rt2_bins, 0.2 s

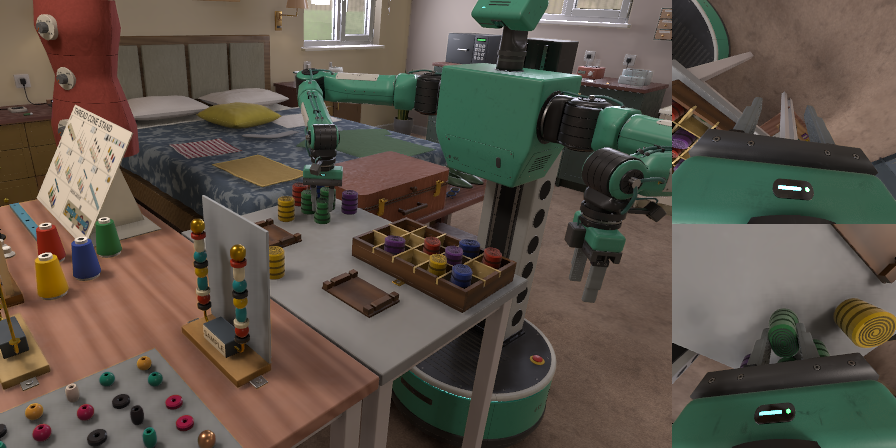R 492 -260 48, -1 0 -100, 75 -66 0, 36. L 486 496 150, 0 0 -100, 72 70 0, 63. Base. Camera 1320 802 591, -58 -70 -41, -78 63 4

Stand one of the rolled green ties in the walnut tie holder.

0 128 131 143 128 128 128 172 128 128 128 128 128 128 110 128 128 128
